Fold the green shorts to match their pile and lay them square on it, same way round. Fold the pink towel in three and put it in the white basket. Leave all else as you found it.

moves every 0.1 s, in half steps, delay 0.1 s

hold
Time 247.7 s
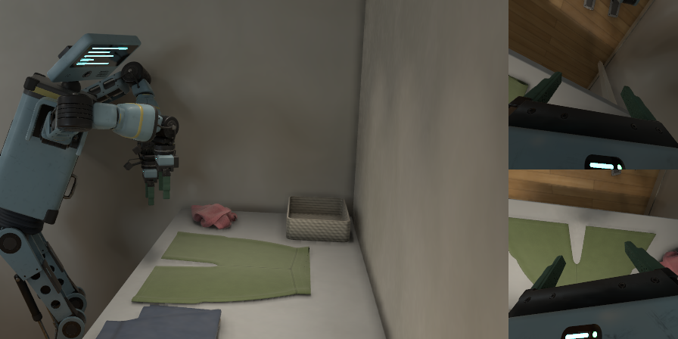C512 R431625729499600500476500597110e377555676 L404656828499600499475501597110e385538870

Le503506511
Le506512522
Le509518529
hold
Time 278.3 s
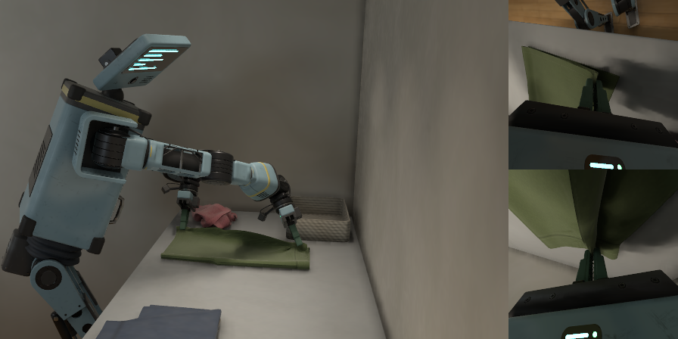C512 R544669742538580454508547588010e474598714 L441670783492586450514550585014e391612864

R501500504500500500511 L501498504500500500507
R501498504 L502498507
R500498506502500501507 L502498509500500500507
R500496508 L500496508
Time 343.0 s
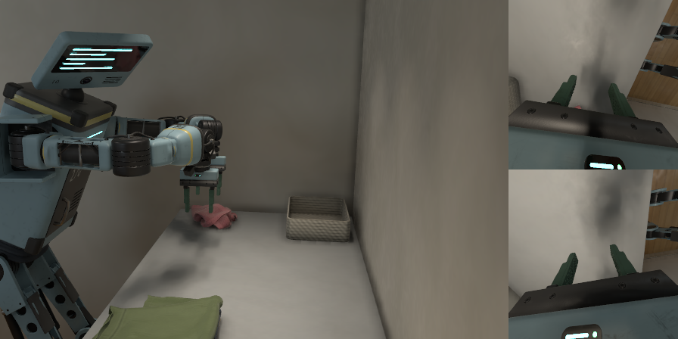C512 R462631702500600500400500506060e424576635 L465631760499599490400500506060e429587832

B500506500
hold
hold
hold
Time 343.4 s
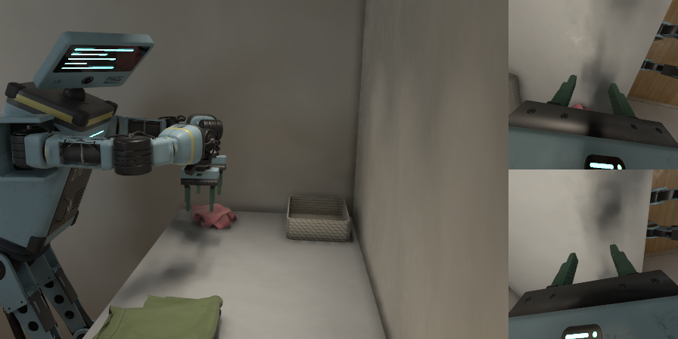C512 R462631704500600500400500506060e424576636 L465631762499599490400500506060e430587834

L505500505502486499500
L508502515502472499500
L511502522502464499500
L511502522502464499500
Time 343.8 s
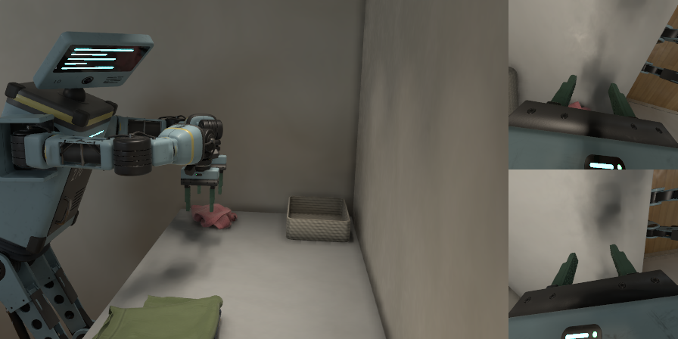C512 R462631704500600500400500506060e424576636 L467631764501600491400501493060e429587835

L511502520504466499500
L509502519504466499497
L509502521503466497500
L511504522503464497500
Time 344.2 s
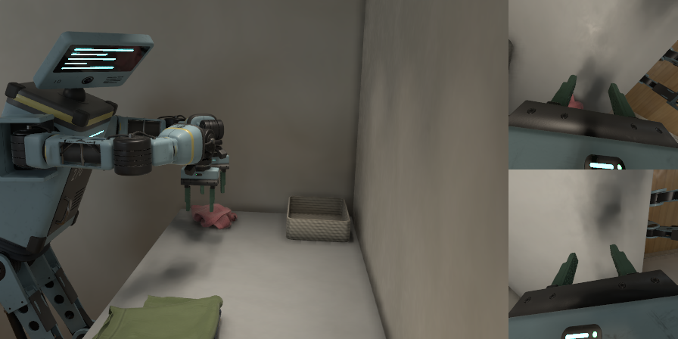C512 R462631704500600500400500506060e424576636 L469631768504600495406502467060e428586837

L511504522504466499500
L509504521504466499500
L509502521503466497500
L510504523503466497500
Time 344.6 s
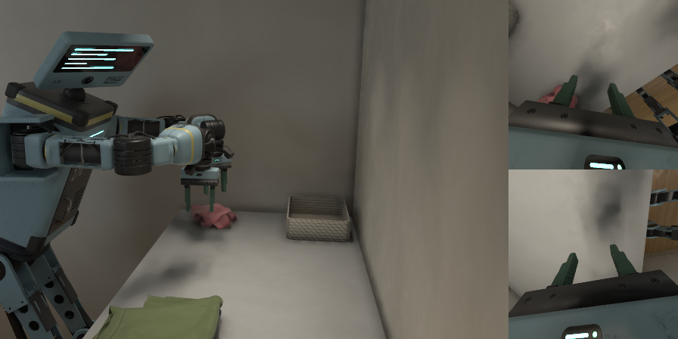C512 R462631704500600500400500506060e424576636 L471632772507600499417505444057e427587838

L510504525504466499500
L508504523504466499500
L508502523502466499500
L510504523502464499497
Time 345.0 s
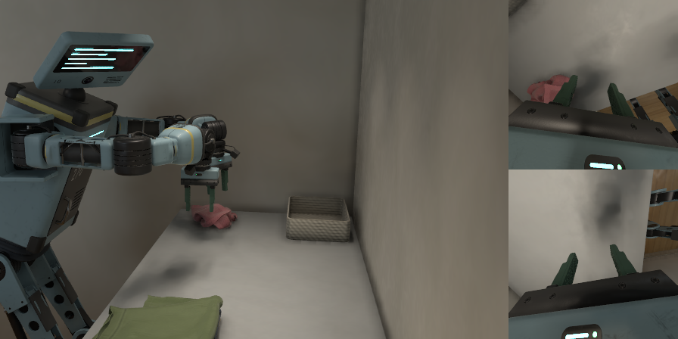C512 R462631704500600500400500506060e424576636 L473633778508600504437508423057e426587840

L510504525504464501500
L510504525505464503500
L509504527505466503500
L509504527505466503500
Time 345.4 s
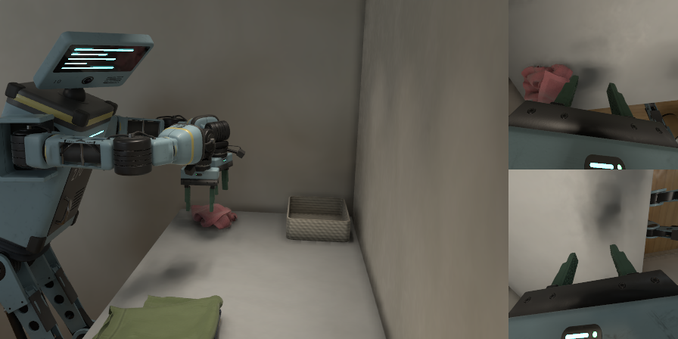C512 R462631704500600500400500506060e424576636 L475634783505600508457509410054e426587840

L509504529505464503500
L511504530505464503500
L511506530505466503500
L511506530503466503497
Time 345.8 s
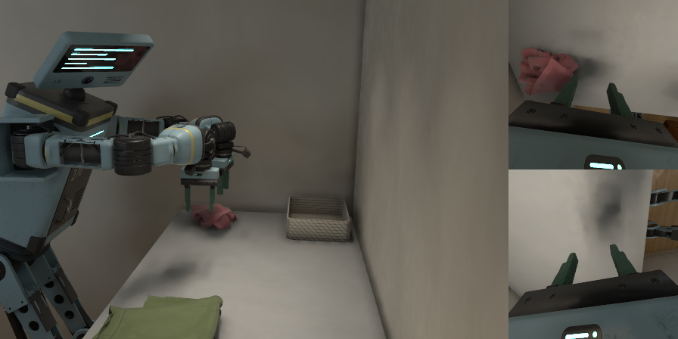C512 R462631704500600500400500506060e424576636 L477635790499599513484512402054e426587840

L508506531503464503497
L508504531505464503500
L508506531505464503500
L509506529505464503500
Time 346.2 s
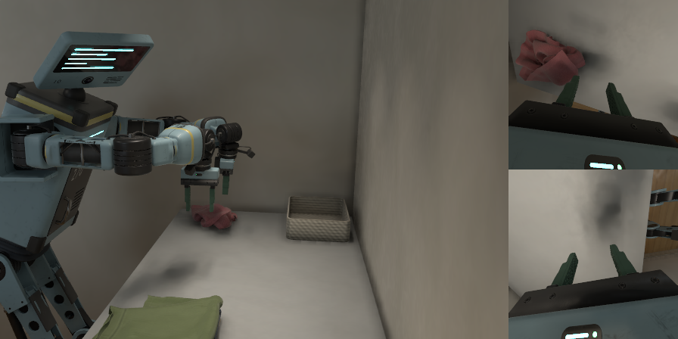C512 R462631704500600500400500506060e424576636 L479636797493599515510515402051e426588840

L507506529505464505500e502494499
L505506526505466505500e502486499
L505506526505466503500
L503506526505466503500
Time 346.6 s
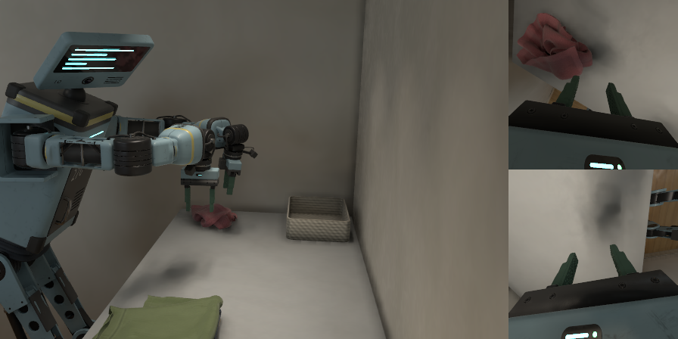C512 R462631704500600500400500506060e424576636 L480638802486598515532519407051e426586840

L502510523505466505500e501494498
L502508523505464505497e503486497
L502506523505464505500e505490495
L502508523504466507500
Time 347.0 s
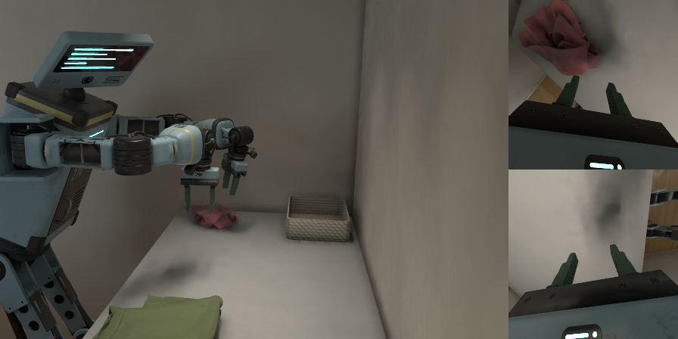C512 R462631704500600500400500506060e424576636 L481639807478597514554524419048e427584839

L501510521504466507500
L501508521504466507500
L501510521506466508500
L499510520506466508500
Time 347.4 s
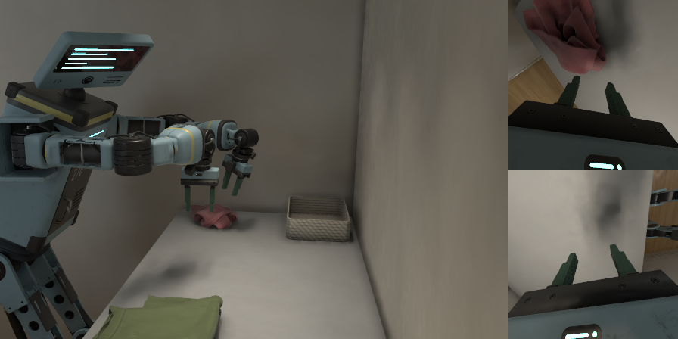C512 R462631704500600500400500506060e424576636 L481641812470595511571530436048e428586837

L499510520504466507500e503498495
L499510520504466507500
L499510518506464508500
L497512518506464508497
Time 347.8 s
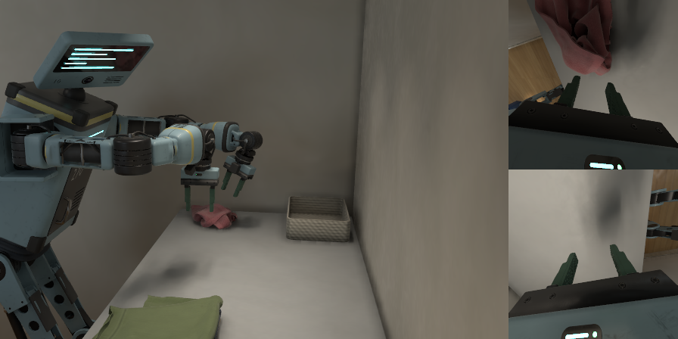C512 R462631704500600500400500506060e424576636 L481643816462592506583537458048e428586836

L497510518504466507500
L497510518504466507500
L495512517504466507500
L496512515504468507500
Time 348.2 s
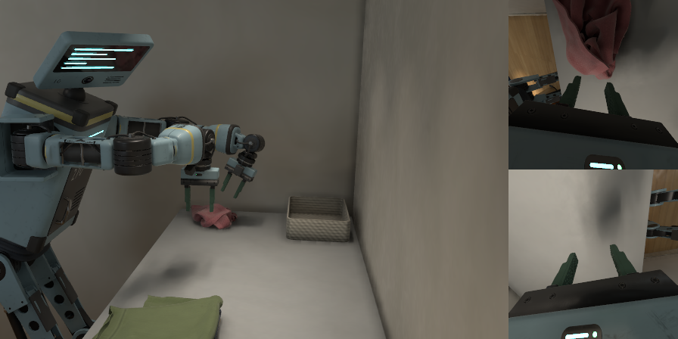C512 R462631704500600500400500506060e424576636 L480646820456590498589543482045e429588835

L497508510503480505500
hold
L500500500
hold
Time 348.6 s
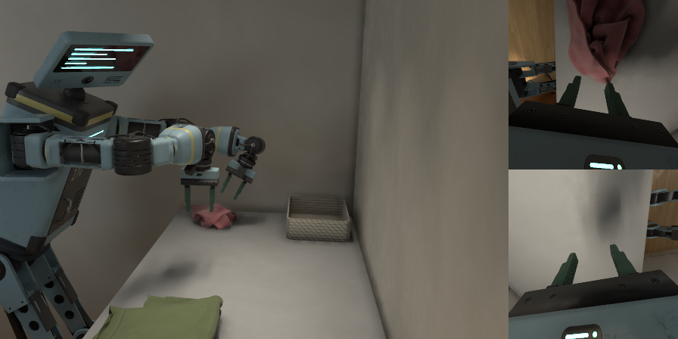C512 R462631704500600500400500506060e424576636 L479647822454589494589546494045e429589835

L500502500
L500510500502500499500
L500520500506502500500
L500526500506504500500
L502528501506504502500
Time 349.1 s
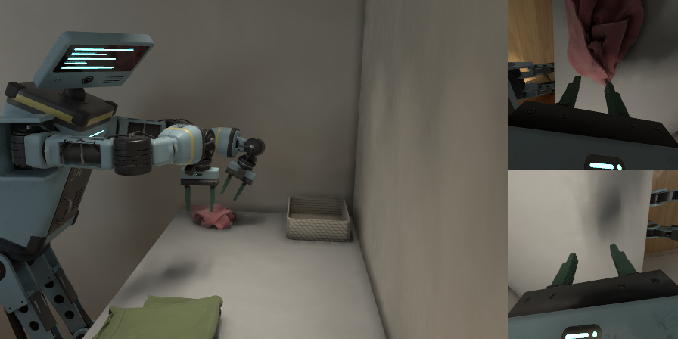C512 R462631704500600500400500506060e424576636 L479650822454589497589546494045e429590834

L501526502506502502500
L500526500506502500500
L500526500504504499500
L502526501504504499500
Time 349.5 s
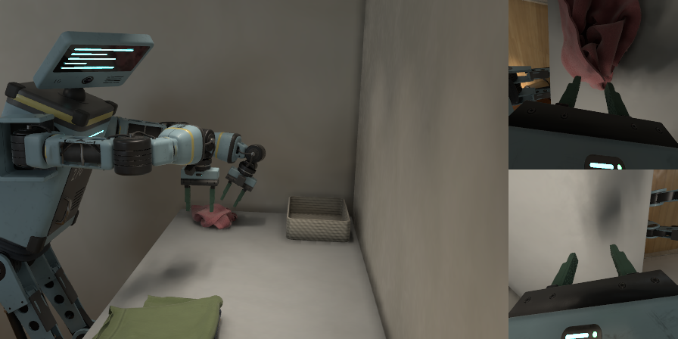C512 R462631704500600500400500506060e424576636 L479656822454589502588546494045e430592831

L502526501506502500500
L500526500506502502500
L500526500506502502500
L502524501506502500500
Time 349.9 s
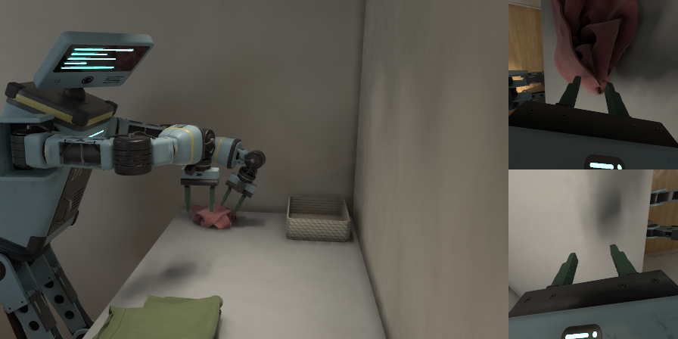C512 R462631704500600500400500506060e424576636 L479661822453588506588547494045e431595828

L502516501
hold
L500500500
hold
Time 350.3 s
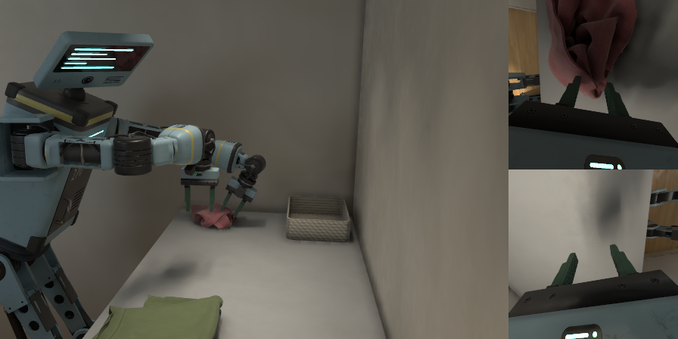C512 R462631704500600500400500506060e424576636 L480664822454588509588547494045e431596826

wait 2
L498500499500500500494
L496498501500500500488
L494498500
L494498500500500500495
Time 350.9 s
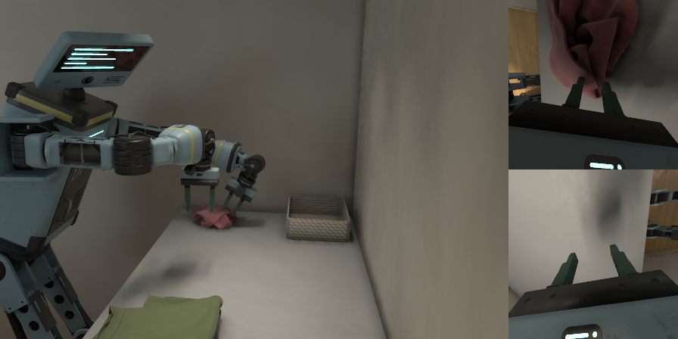C512 R462631704500600500400500506060e424576636 L479664822454588509588547494033e431596828

L494498500
L494498500500500500490
L496498501500500500490
L496498499500500500497
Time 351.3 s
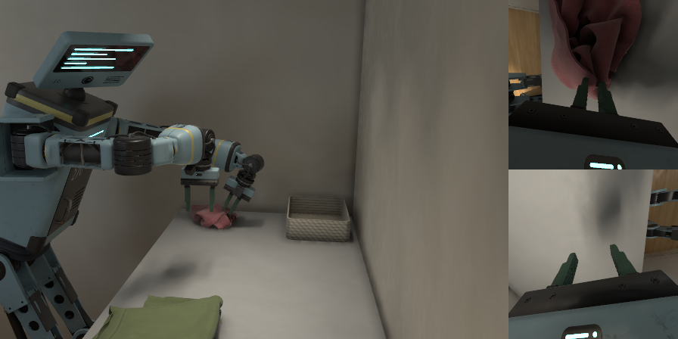C512 R462631704500600500400500506060e424576636 L478663822454588509588547494015e430595830

L494498498
L494498500500500500495
L495498503
L496498501499500502497
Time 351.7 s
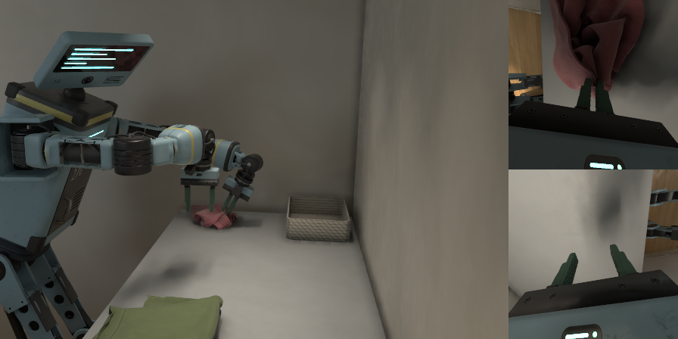C512 R462631704500600500400500506060e424576636 L477663822454588509588547494010e429595832

L494498498
L494498498500500500495
L494498500
hold
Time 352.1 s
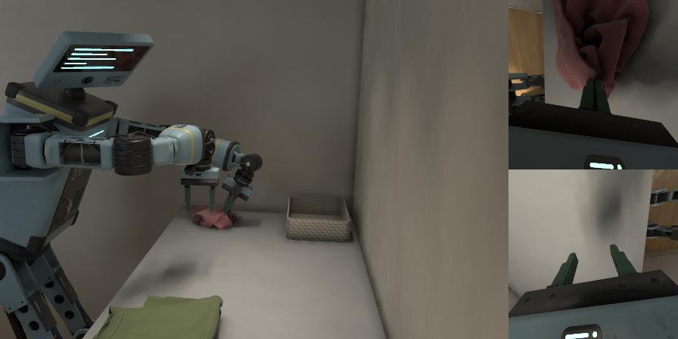C512 R462631704500600500400500506060e424576636 L475662822454588509588547494003e428595834

L498500501
hold
hold
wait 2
R499500498502500499500 L495476495497510495500
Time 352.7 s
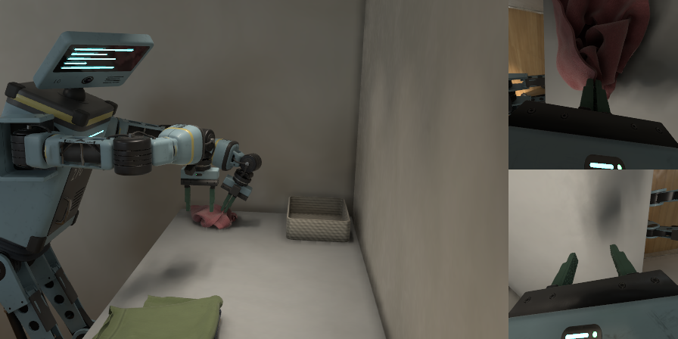C512 R462631704500600500400500506060e424576636 L475662822454588509588547494003e428595834

R497500495506500500500 L490450489495520488500
R496500493508500500500 L489438487496522484500
R496500493508500500500 L488442484495522486500
R497500495508500500500 L490444483495524486500
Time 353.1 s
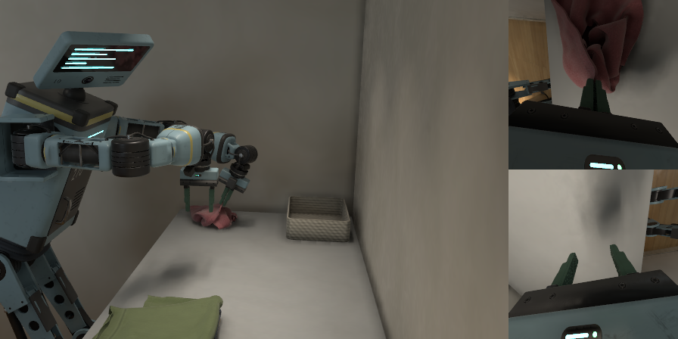C512 R461631703500600505400500506060e423577633 L473652820463592512590539481003e423589844

R497500495508500500500 L492446483495524486500
R495502495506500500500 L492446483495522486500
R496500493507502498500 L490448483493524488500
R495500495509502498500 L491450481492528490500
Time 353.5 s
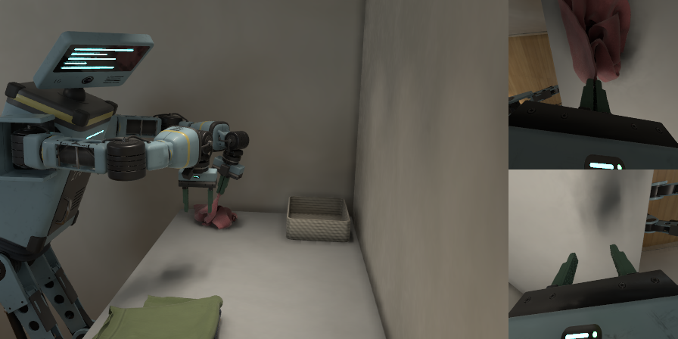C512 R461631702501599510400500506060e421578629 L472641816475596514589528465003e419584849

R495500495508500500500 L491454481491530494500
R497500495508500500500 L493454480491532495500
R497500495508500500500 L493454480491534495500
R495500495506500500500 L491456479491534494500
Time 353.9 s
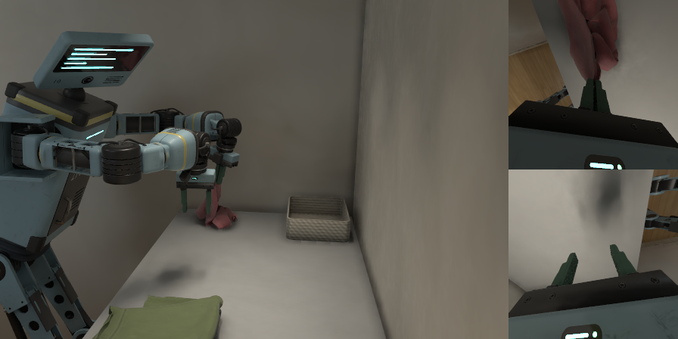C512 R460631701501599517400500507060e418580625 L470630812483598513580521444003e418580852

R495500495506500500500 L492456477491534494500
R495500495508500500500 L492456477491534495500
R495500495508500500500 L492458477491534495500e497478503
R495500495508500500500 L492460477491532494500
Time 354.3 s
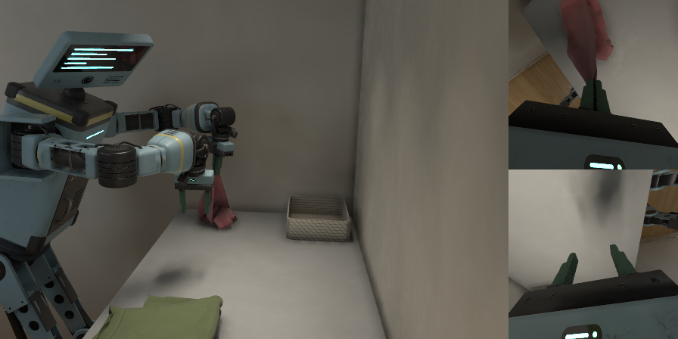C512 R459631700501598522400500507060e416581622 L468621807490599509564513424003e417576853

R495500497509502498500 L492458477491532494500
R495500495509502498500 L492458475491534495500
R495500495508500500500 L490460475491534495500
R495500495508500500500 L490460475491534495500
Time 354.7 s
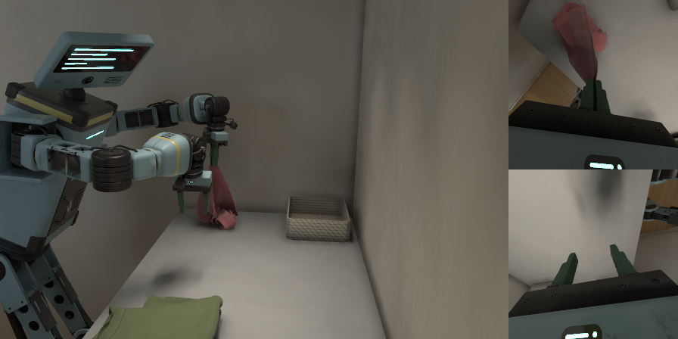C512 R458631698502596528400500507060e414583619 L466612802496600505544506410003e416573853

R495500497509500498500 L490458475491534494500
R493500496511500499500 L491458473494534492500e498478499
R493500496511500499500 L489458472496536491500e496466499
R495500495510500501500 L489456472496536491500e496470499
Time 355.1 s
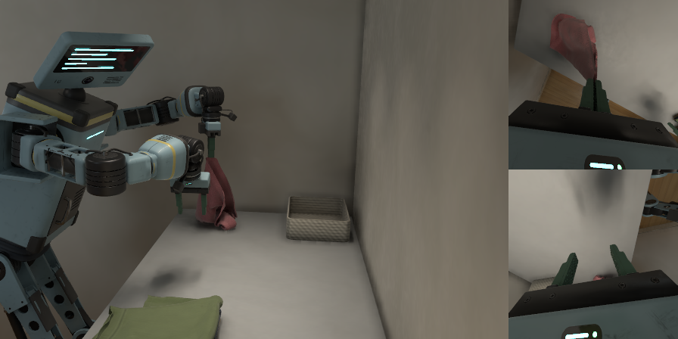C512 R456631698503594535400500507060e410584615 L464603797502600500520499402003e416569853

R495498495510500501500 L487456470496536491500e502474492
R495502497508500500500 L487458470498538491500
R495498497509500498500 L486456467499538489500
R493500496511500499500 L486456467499536489500
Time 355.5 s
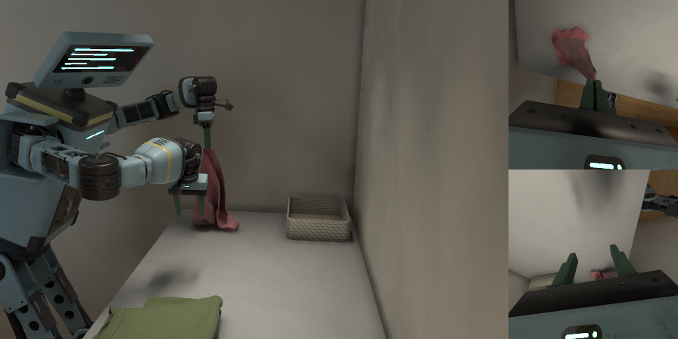C512 R455631697503591541400500508060e407586612 L462594790509600496493497400003e416564852

R493498496511500499500 L485458469499536489500
R493498496511500499500 L485458469496538491500
R495498497508500500500 L487460470496536491500
R495500497508498500500 L489462470499536489500
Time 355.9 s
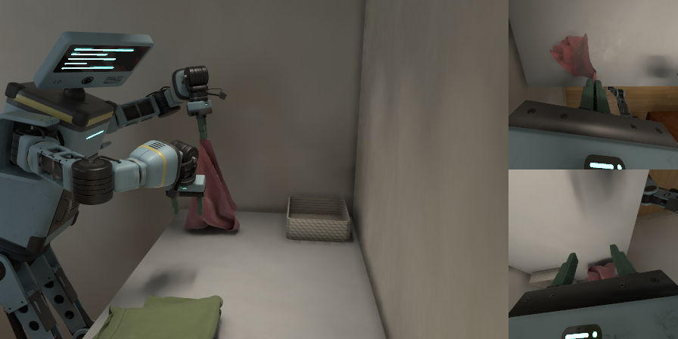C512 R454630696504588548400500508060e404588609 L459585783515598491466497406003e417561850

R493500496511498499500 L489464472499536489500
R493500496511500499500 L488466474498538491500
R493498496508500500500 L488470474496538491500
R493498496508500500500 L490472477492534492500
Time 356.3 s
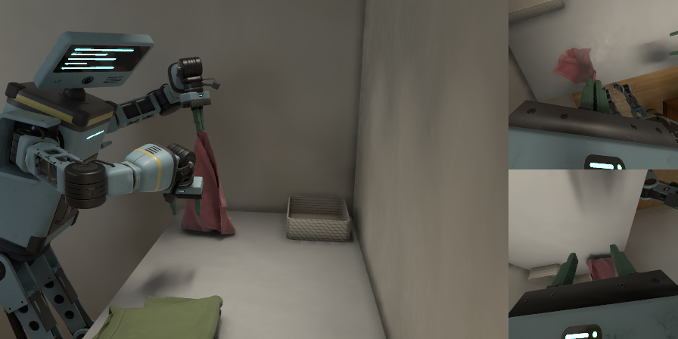C512 R452630695504584554400500507060e401589606 L456577777519597485442499419003e418559848

R493498496511500499500 L491474479489532493500
R493498496511500499500 L491474479487532494500
R493498496510500501500 L491474479487532494500
R492498498508500500500 L493474480487532494500
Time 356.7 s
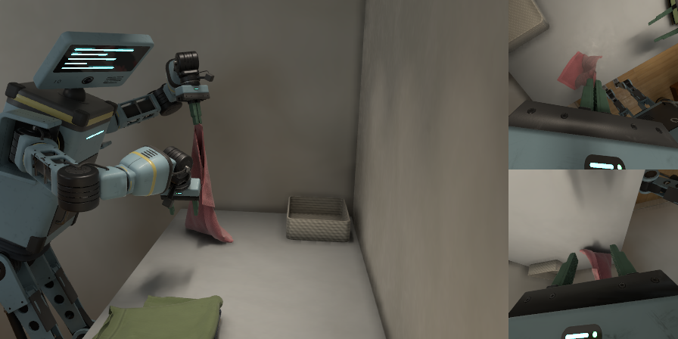C512 R451630694504580560400500507060e397591603 L454571773519594473424497435003e418560848

R492500498509500498500 L493476481487532494500e497500503
R491500495511500499500 L493476481487532494500
R491498495511500499500 L493476481487532494500
R490498497508500500500 L493480481486532496500
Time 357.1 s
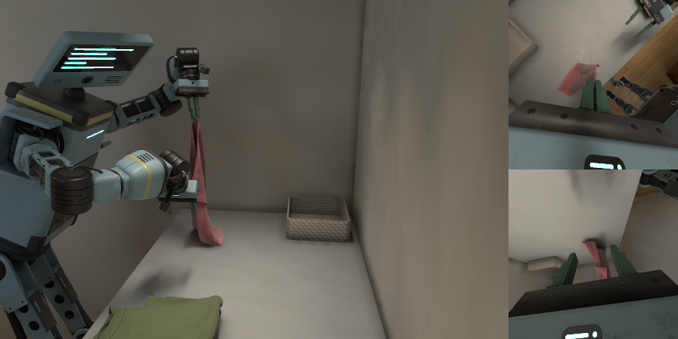C512 R449629693505575566400500507060e393592601 L453566768515590459409496458003e418560848

R492496498508500500500 L492480483486532496500
R492498498511500499500 L494480484487532494500
R491500495511500499500 L494482484487532494500
R491498495510500501500 L493484486487532494500
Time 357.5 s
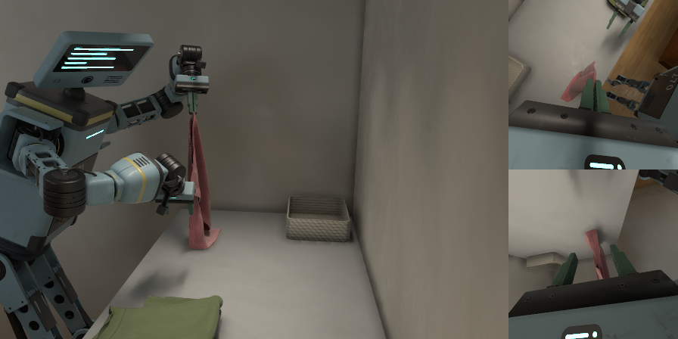C512 R447629693505571571400500507060e389593599 L451562765508586449403496478003e420562847

R492498498510500501500 L493484486487532494500
R492498498509500498500 L495486488487532494500
R492498498509500498500 L495488488487530494500
R494498498 L498494493490520497500
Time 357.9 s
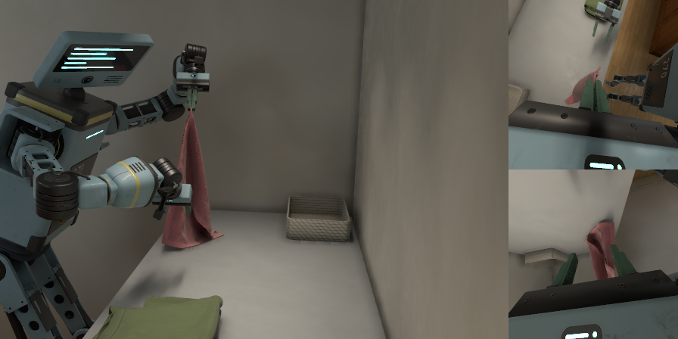C512 R445628692506566575400500507060e386594597 L450559762498580440400499501003e422565845

L499498498
hold
hold
hold
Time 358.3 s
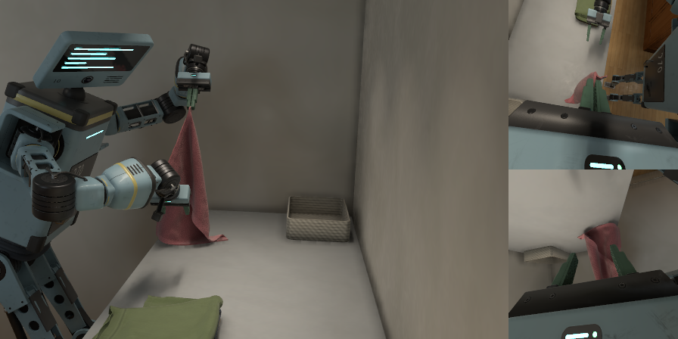C512 R445628692506564576400500507060e386594597 L450558762495578438400500507003e422566844

hold
hold
hold
hold
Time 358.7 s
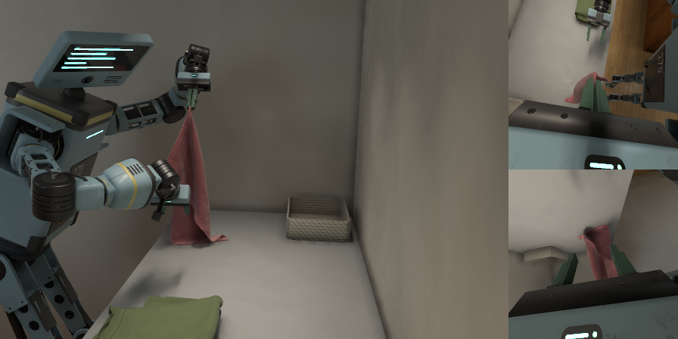C512 R445628692506564576400500507060e386594597 L450558762495578438400500507003e422566845

hold
hold
hold
hold
